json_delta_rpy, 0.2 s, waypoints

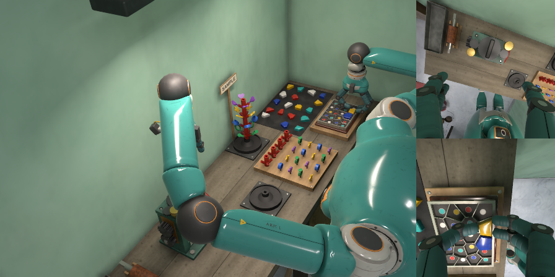R 163 -590 44, 0 0 -100, -97 22 0, 20, tips 0 -19 130, 12 18 131, -12 18 131. L 501 79 308, 0 0 -100, 0 -100 0, 126, tips 0 75 145, 12 -74 147, -12 -74 147. Base. Camera 78 821 1080, 34 -70 -63, -93 -34 -13

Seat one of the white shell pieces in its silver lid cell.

{"right": {"position": {"x": 65.5, "y": 5.5, "z": 17.3}, "rotation": {"roll": -0.9, "pitch": -2.9, "yaw": -15.8}, "grip": 0.06, "thumb": {"thumb_x": 0.0, "thumb_y": 5.6, "thumb_z": -0.2}, "index": {"index_x": 0.0, "index_y": -6.4, "index_z": -1.0}, "middle": {"middle_x": 0.0, "middle_y": -7.5, "middle_z": -0.5}}, "left": {"position": {"x": -0.8, "y": -0.1, "z": 0.9}, "rotation": {"roll": 0.0, "pitch": -0.1, "yaw": -0.1}}, "base": {"forward": 0.1, "left": 0.0, "turn_left": 0.0}}
